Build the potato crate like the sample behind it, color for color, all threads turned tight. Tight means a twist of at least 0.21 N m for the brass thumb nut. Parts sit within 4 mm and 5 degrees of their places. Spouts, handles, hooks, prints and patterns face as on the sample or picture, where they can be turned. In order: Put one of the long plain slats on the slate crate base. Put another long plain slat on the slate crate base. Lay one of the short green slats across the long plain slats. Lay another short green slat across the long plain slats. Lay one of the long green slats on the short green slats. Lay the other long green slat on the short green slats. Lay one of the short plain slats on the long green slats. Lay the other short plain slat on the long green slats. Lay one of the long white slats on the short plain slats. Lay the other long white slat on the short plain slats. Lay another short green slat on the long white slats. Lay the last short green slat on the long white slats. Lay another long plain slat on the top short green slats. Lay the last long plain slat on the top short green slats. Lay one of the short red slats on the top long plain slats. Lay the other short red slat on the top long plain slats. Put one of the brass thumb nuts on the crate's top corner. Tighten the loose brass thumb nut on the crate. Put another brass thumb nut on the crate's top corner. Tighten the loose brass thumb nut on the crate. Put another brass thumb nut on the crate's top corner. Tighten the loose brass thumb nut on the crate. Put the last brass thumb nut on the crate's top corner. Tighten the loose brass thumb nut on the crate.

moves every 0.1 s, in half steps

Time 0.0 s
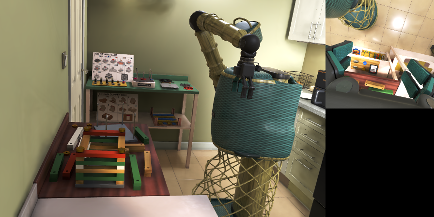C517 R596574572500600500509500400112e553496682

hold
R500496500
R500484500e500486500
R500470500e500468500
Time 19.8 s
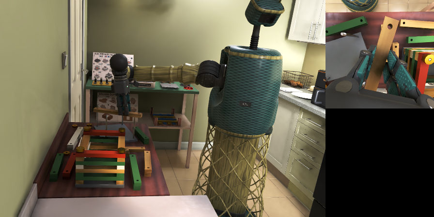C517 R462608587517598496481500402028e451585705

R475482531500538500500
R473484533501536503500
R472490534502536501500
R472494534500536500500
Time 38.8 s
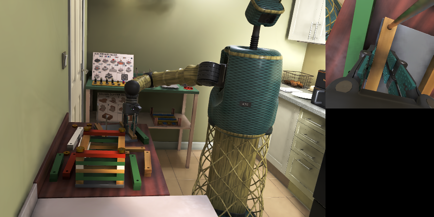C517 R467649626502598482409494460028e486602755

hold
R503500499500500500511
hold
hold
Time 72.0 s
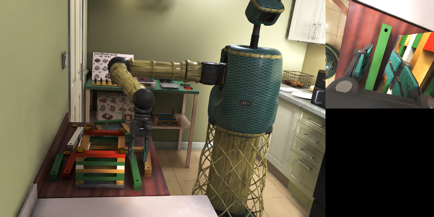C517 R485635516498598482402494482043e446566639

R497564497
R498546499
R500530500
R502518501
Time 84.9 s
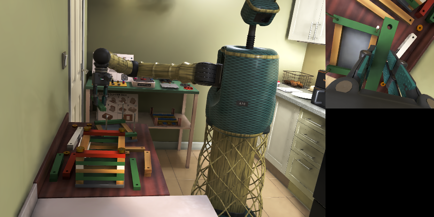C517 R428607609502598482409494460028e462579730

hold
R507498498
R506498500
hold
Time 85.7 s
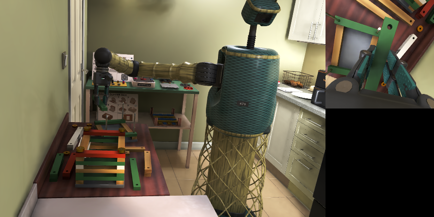C517 R430607609502598482409494460028e462579731

R520522510
R517526506
R507526503
R502522501
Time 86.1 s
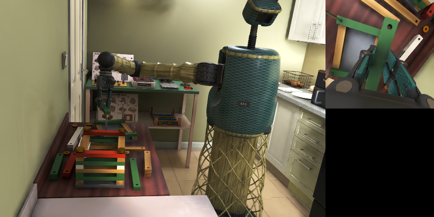C517 R433612610501598482409494460028e464580734

R500518500
R500514500
R499514502
hold
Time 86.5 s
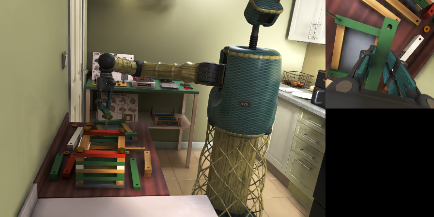C517 R434613610501598482409493459028e465580734

hold
R497506501
R497498501
R497494501501500496500
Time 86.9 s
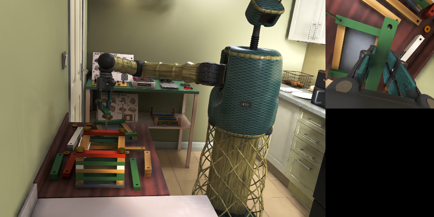C517 R433613611502598482409494460028e465580734

R501490498502500494500
R505490498
R507492498503500499500
hold
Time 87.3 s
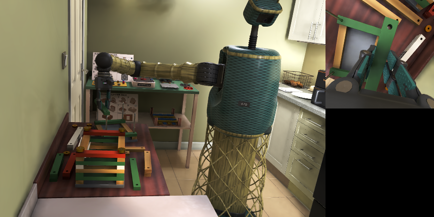C517 R432612611505598483409498460028e464580733

hold
R510496497500500500500
hold
hold
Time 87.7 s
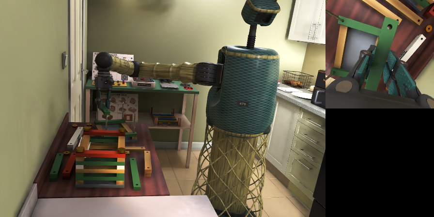C517 R433612611505598483409498460028e464580733

R507500498
R507504498
R505508498
R503510499
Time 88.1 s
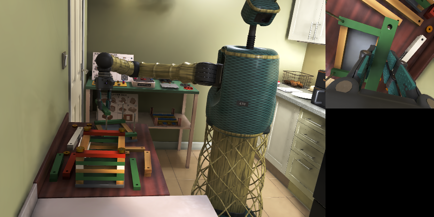C517 R433613610505598483409498460028e464580733

R503510499
R502510501
hold
hold
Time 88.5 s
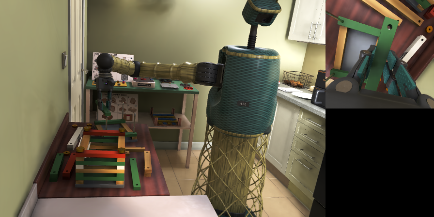C517 R434613610504598483409497460028e464580733

R500496500
R505482504
R527474514e509496516
R553474529
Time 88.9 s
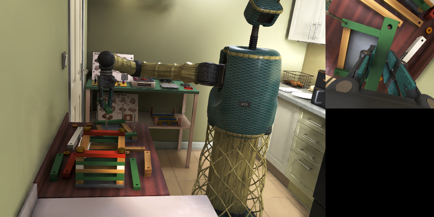C517 R437610611505598483409498460028e464580734

R577474539
R591476543
R585480536
R572484529
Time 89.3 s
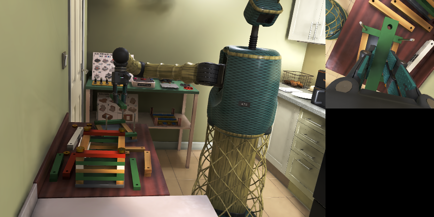C517 R454605620504598483408497460028e471583743

R552488521
R535492515
R520496510
R509500505
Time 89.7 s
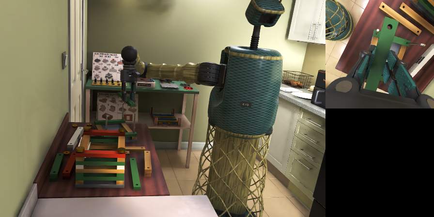C517 R463603623505598483409498460028e473584746

hold
R502498501
hold
hold
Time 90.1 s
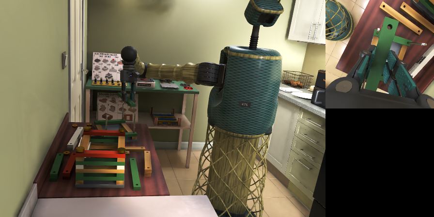C517 R463603624505598483409498460028e474585746

R504498500
hold
R500500500
R497500501
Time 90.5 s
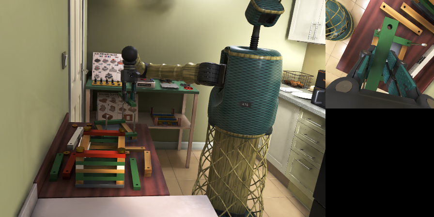C517 R463603624505598483409498460028e474585746

hold
hold
hold
R503498499
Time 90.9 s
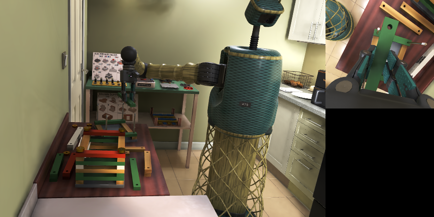C517 R463603624505598483409498460028e474585746

hold
R502498501 B501500500
R502500505 B502500500
R502500507 B504500500
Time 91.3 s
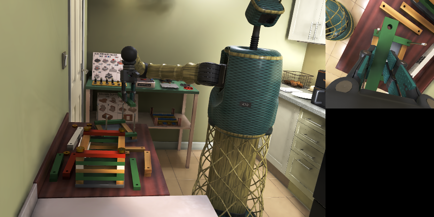C517 R463603624505598483409498460028e474585746

R503498510 B505500500
R505498510 B506500500
R508498514 B507500500
R507498515 B508500500
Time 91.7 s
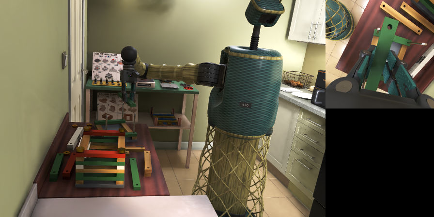C517 R463603624505598483409498460028e475586746

R506498519 B509500500
R505500521 B510500500
R507500522 B511500500
R507498522 B512500500
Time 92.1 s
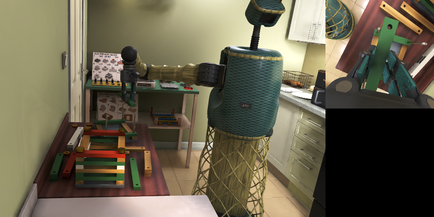C517 R463603624505598483409498460028e478587745

R508498524 B513500500
R509500527 B514500500
R508500529e525502524 B515500500
R508498529 B515500500
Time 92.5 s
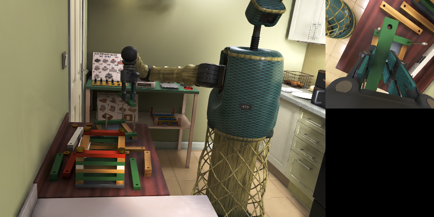C517 R463603624505598483409498460028e481589744

R508498529 B515500500
R510498531 B516500499
R510500531 B517500499
R508500531 B517500500
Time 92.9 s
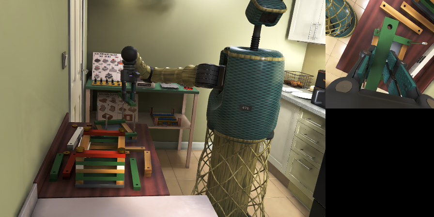C517 R463603624505598483408498460028e486591743

R509498533 B517500500
R509498533 B517500500
R510498531 B516500500
R510500531 B516500500
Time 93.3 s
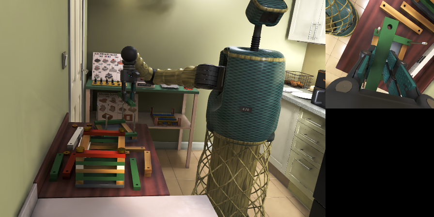C517 R463603624505598483408498460028e491594740

R510500531 B516500500
R510498531 B516500500
R508498531 B516500500
R508498529 B516500500
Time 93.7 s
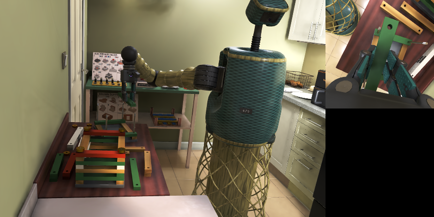C517 R463603625505598483409498460028e496596738

R508498529 B515500500
R507500526 B513500500
R507500526 B513500500
R508498524 B512500500
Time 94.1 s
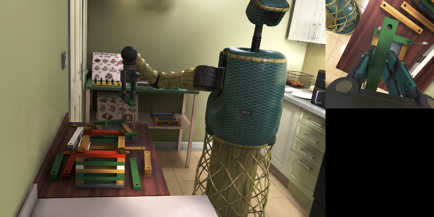C517 R463603625505598483409498460028e501598735

R508498520 B511500500
R506498519 B511500500
R506498519 B510500500
R505500515 B508500500
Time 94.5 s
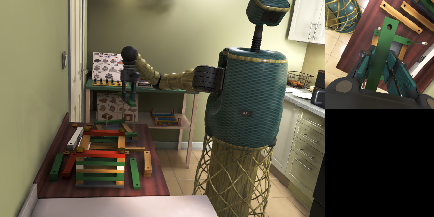C517 R463603625505598483409498460028e504599733

R506500513 B507500500
R504498512 B506500500
R503498510 B505500500
R504500508 B504500500
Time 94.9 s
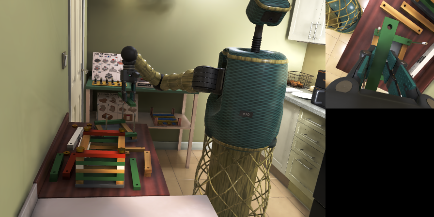C517 R463603624505598483409498460028e506600731

hold
B501500500
R501498496
R501498492 B501500499
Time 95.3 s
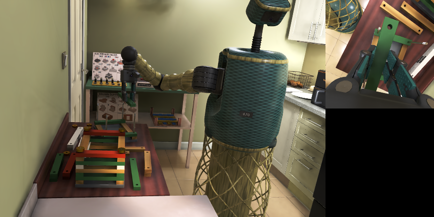C517 R463603624505598483409498460028e507600731

B500500498
R501498496 B500500497
R501498498500498500500 B500500496
R500500494 B500500494
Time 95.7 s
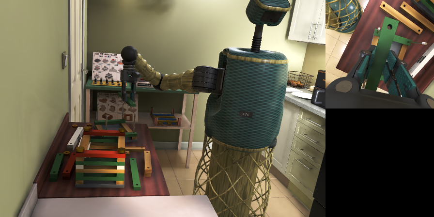C517 R463603624505598483408498460028e506600731

R501500492 B500500493
R502498490500498500500 B501500493
R502498488 B501500492
R502498484500496500500 B500500491
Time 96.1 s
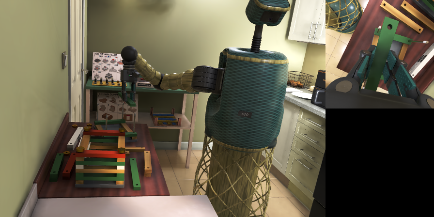C517 R463603625505598483408498461028e507599733

R502498484 B500500490
R502498484500496500500 B501500489
R501500479 B501500488
R500500477500496500500 B501500487
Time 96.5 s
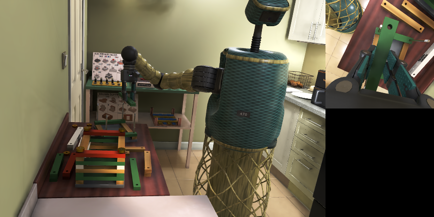C517 R463603626505598483408498461028e506598734

R500498477499496502500 B501500486
R501498475499494502500 B501500485
R502498473500494500500 B501500485
R500498470500494500500 B501500484
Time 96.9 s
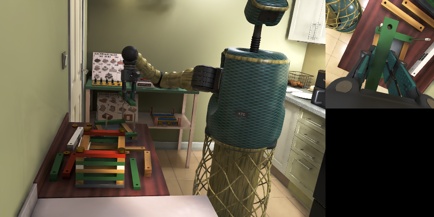C517 R463603628505598483408498462028e506597737

R499498468500494500500 B501500483
R501500468500494500500 B501500482
R502500467500494500500 B501500481
R501498464500494500500 B501500481
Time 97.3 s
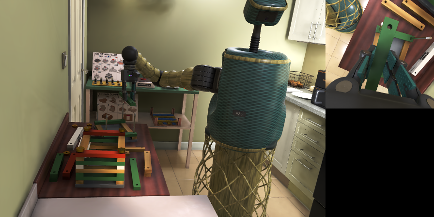C517 R463603629505598483407498462028e504595739

R499498461500492500500 B501500481
R500498460500492500500 B501500480
R502498460500492500500 B501500479
R502498460500492500500 B501500478
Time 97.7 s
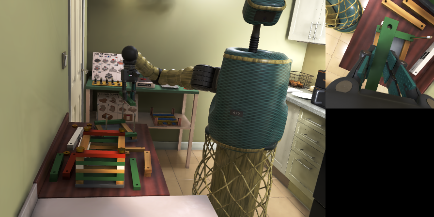C517 R463603629505599484407498463028e502592742

R501500458500492500500 B501500478
R500500455497492501500 B501500478
R500498455497492501500 B501500477
R502498456500492500500 B502500476
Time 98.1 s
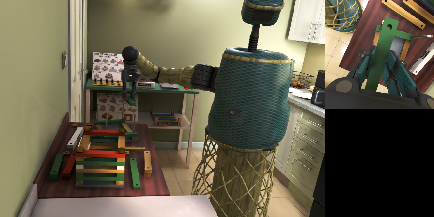C517 R463603630504598483407498463028e501590745

R500498453500492500500 B502500476
R499498451500490500500 B501500476
R501498451500490500500 B501500476
R501498451500490500500 B501500476
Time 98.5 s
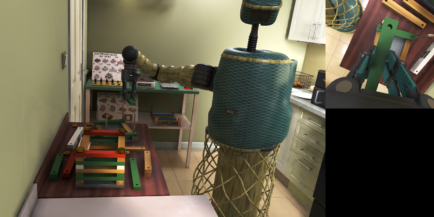C517 R463603631505598483407498464028e499586747

R499500451500490500500 B501500475
R500500449500490500500 B502500475
R502498449499492502500 B502500475
R500498449499490502500 B501500475
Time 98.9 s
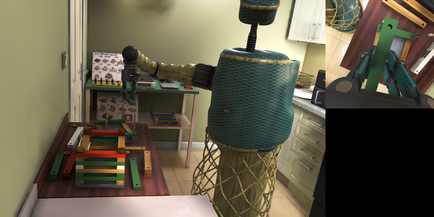C517 R463603631504599484407498464028e497582750

R500498449498490499500 B501500475
R502498449498490499500 B501500476
R500498449500490500500 B502500476
R500498449500490500500 B502500475
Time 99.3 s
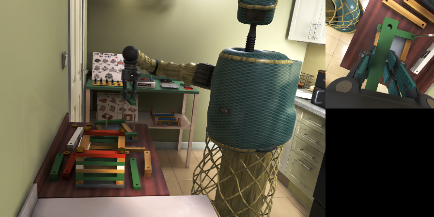C517 R463603631505598483407498464028e495578752

R499500451500492500500 B501500475
R499498451500492500500 B501500476
R500498449499490502500 B501500476
R500500449499490502500 B501500476
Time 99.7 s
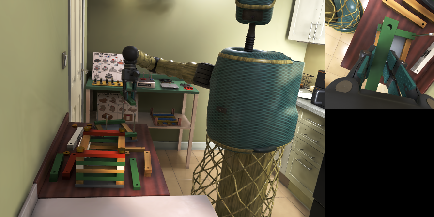C517 R463603631504598483407498464028e494573753

R501500451500490500500 B502500477
R501498451500490500500 B502500478
R499498451500490500500 B501500478
R500498453500492500500 B501500478
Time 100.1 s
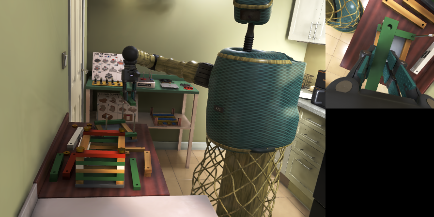C517 R463603631504599483407498464028e492569754

R502498456498492499500 B501500478
R500498455498492499500 B501500479
R498498454500492500500 B501500479
R500500455500492500500 B501500480
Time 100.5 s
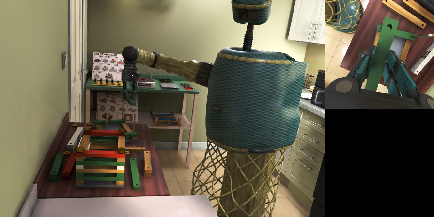C517 R463603631505598483407498464028e492565755

R501500458499492502500 B501500481
R500498460499492502500 B501500482
R500498460500492500500 B501500482
R499498461500492500500 B501500483
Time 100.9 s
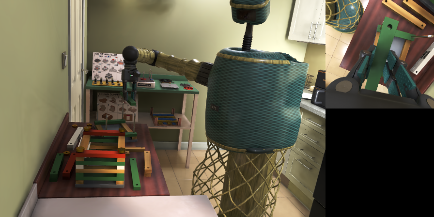C517 R464603630505598483407498463028e491562755

R499498463500492500500 B501500484
R501500464500494500500 B501500484
R501500464500494500500e469496474 B501500485
R501498468500494500500 B501500486
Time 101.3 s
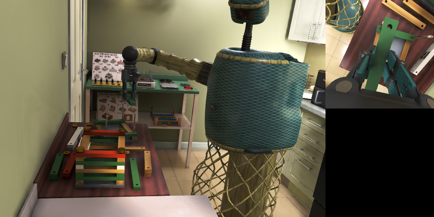C517 R463603630505598483407498463028e490560755

R501498468500494500500 B501500487
R499498470499494502500 B501500488
R500498472500494500500 B501500489
R501498475500496500500 B500500490
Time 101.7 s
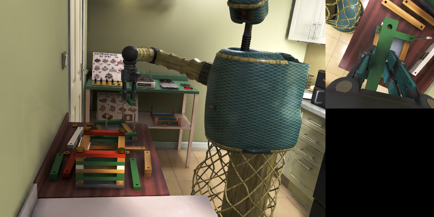C517 R463603629505598483407498462028e490558754

R500500477500496500500 B500500491
R501500479500496500500 B501500491
R501498479500496500500 B501500492
R499498480 B500500494
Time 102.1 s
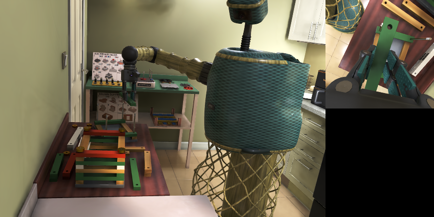C517 R463603628505598483407498462028e489557754

R500498483500498500500 B500500495
R501500485500496500500 B500500495
R500500487
R500500489 B500500498
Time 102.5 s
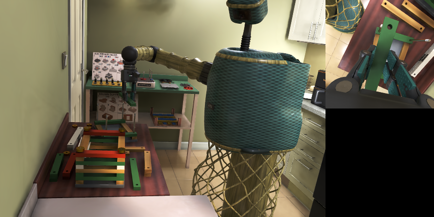C517 R463603627505598483408498461028e488556753

R501498492
R500498494500498500500
R500498494
hold
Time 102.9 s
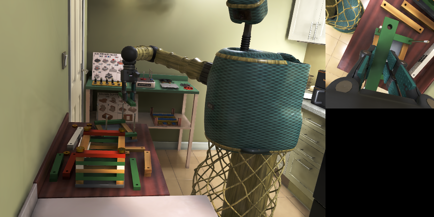C517 R463603626505598483408498461028e487555752

hold
hold
R501506496
R501514492
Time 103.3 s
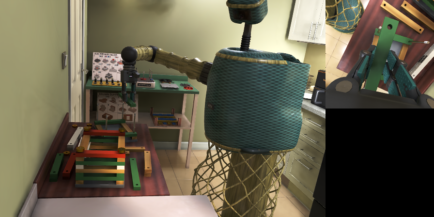C517 R463604625506598483408498461028e487556752

R499516491500498500500
R500514494
R500510496
R501506496
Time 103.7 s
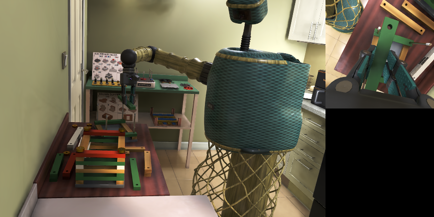C517 R463607624506598483408498460028e486556751

hold
hold
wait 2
R500498500502500501500
hold
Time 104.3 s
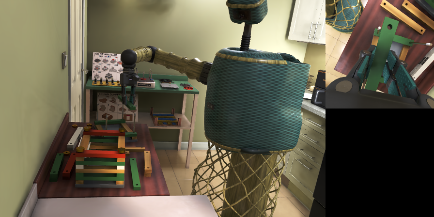C517 R463607624505599484408498460028e486556751

R500500500
hold
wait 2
R512504502
R521510506
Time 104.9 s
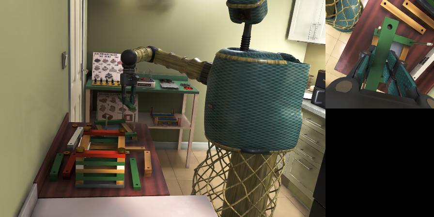C517 R464608624505599484408498460028e486556751

R521516508
R515520506
R507522503
R503520499
